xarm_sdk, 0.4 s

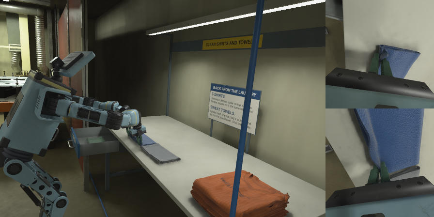R 613 -269 821, 21 -2 -98, 97 -12 22, 7. L 639 -54 821, 22 -3 -98, 97 -12 22, 8. Base. Camera -185 -1616 1404, 58 79 -20, 81 -58 6
right.set_servo_cartesian([612.6, -268.7, 820.9, 167.6, -0.3, 83.0])
right.set_gripper_position(57)
left.set_servo_cartesian([638.7, -54.0, 820.6, 167.3, 0.1, 82.8])
left.set_gripper_position(64)
base.move(0.0, 0.0, 0.0)

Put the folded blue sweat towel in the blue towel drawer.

right.set_servo_cartesian([613.8, -269.6, 830.9, 167.6, -0.3, 82.9])
right.set_gripper_position(32)
left.set_servo_cartesian([639.8, -54.0, 831.1, 167.3, 0.1, 82.8])
left.set_gripper_position(59)
base.move(0.0, 0.2, 0.0)
